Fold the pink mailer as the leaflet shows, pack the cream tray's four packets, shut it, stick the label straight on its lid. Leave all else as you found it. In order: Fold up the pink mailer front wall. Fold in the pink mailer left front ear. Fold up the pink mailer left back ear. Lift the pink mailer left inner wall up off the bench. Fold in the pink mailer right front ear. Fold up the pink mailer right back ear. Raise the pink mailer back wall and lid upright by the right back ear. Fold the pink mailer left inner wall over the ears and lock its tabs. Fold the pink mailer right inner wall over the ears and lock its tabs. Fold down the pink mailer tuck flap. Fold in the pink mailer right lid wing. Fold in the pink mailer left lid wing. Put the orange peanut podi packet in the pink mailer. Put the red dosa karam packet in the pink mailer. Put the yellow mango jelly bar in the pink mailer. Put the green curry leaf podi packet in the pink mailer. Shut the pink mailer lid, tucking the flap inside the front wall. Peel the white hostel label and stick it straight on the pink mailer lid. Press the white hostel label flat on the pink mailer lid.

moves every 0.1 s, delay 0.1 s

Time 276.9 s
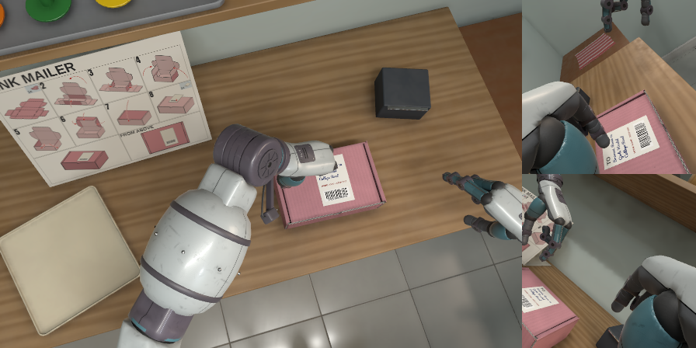C574 R605699296470587540447450569060t521503653i521613655m509554593e745654220 L526708308503600504407504463036t521480653i521403655m509446592e453672200

L461488452504487489500t500511500i500489500e458507426
L460488452504486489500t500510500i500491500e464506424
L462489456504487490500t500506500e472504429
L476494472502493494500e484502454
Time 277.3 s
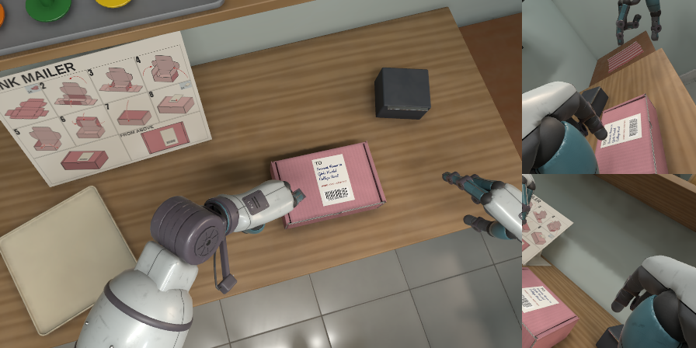C574 R606699296470587540447450569060t521503653i521613655m509554593e745654220 L510702289516598513418520446057t521494653i521389655m509446592e434674169

L492499490500498497500
hold
hold
hold
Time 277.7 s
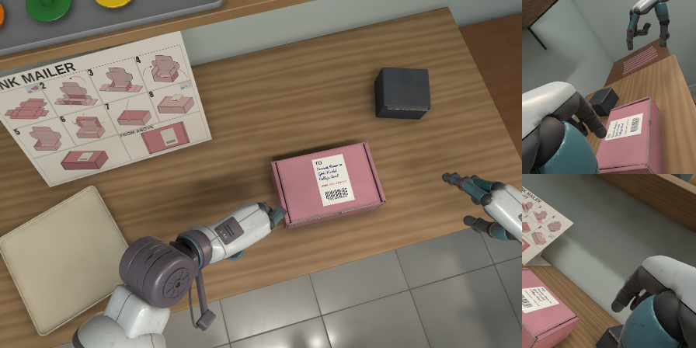C574 R606699296470587540447450569060t521503653i521613655m509554593e745654220 L504700282521596516424526441060t521497653i521387655m509446592e430675158

hold
R499499498 L499499498
R500499498 L499499499
hold
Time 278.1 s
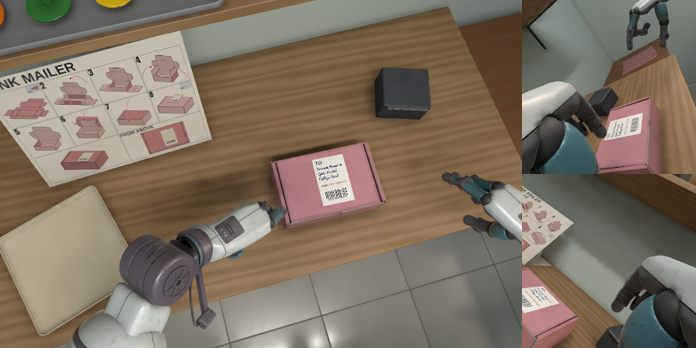C574 R605698295470587540447450569060t521503653i521613655m509554593e745654220 L504700282521597516424526441060t521497653i521387655m509446592e430675158

L500500500
R500500499
hold
hold
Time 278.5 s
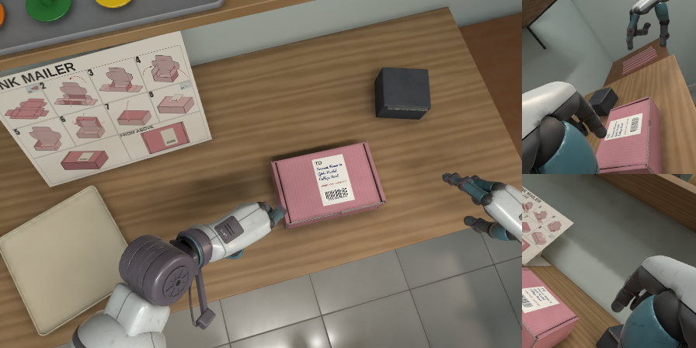C574 R606698295470587540447450569060t521503653i521613655m509554593e745654220 L504700282521597516424526441060t521497653i521387655m509446592e430675157

hold
R500500501
hold
hold
hold
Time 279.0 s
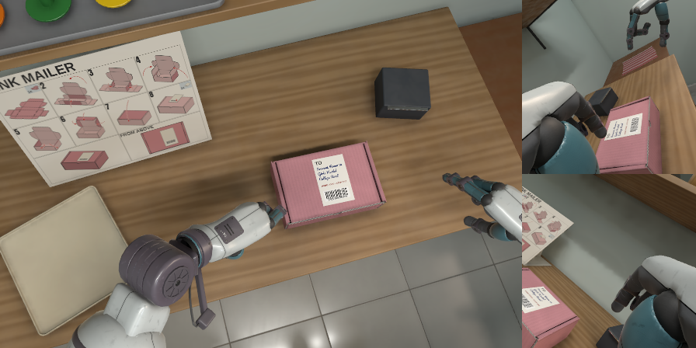C574 R605698295470587540447450569060t521503653i521613655m509554593e745654220 L503700282521597516424526441060t521497653i521387655m509446592e430675157

hold
hold
hold
hold
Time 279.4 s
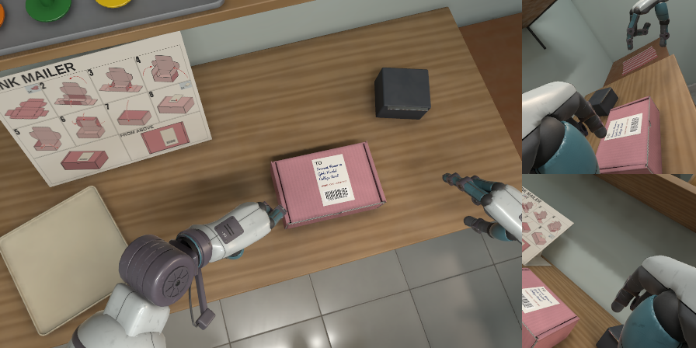C574 R605698295470587540447450569060t521503653i521613655m509554593e745654220 L503700282521597516424526441060t521497653i521387655m509446592e430675157

hold
hold
hold
hold
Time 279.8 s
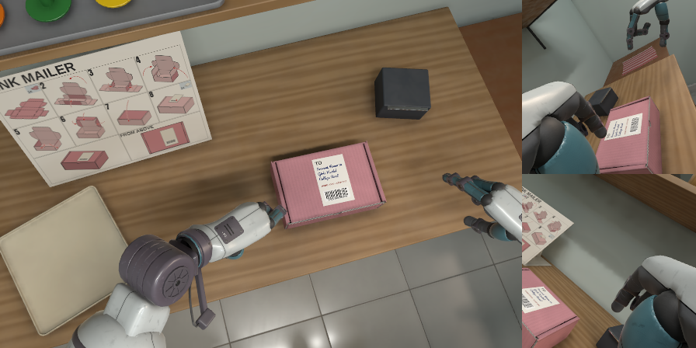C574 R605698295470587540447450569060t521503653i521613655m509554593e745654220 L503700282521597516424526441060t521497653i521387655m509446592e430675157

done
